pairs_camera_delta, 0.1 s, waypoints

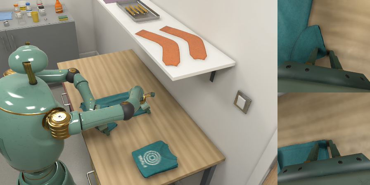R 59 118 1664, 36 56 75, 40 63 -67, 34. L -195 233 1507, 24 63 74, 39 63 -67, 38. Base. Camera 1142, 3 -78 -62

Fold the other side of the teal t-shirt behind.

R: position x=+0 y=+3 z=+2 rotation rx=+0.0 ry=-0.2 rz=+0.2 grip=-1 | L: position x=+0 y=+1 z=+2 rotation rx=-0.2 ry=-0.2 rz=+0.0 grip=-1 | base forward=+0 left=+0 turn_left=+0.1
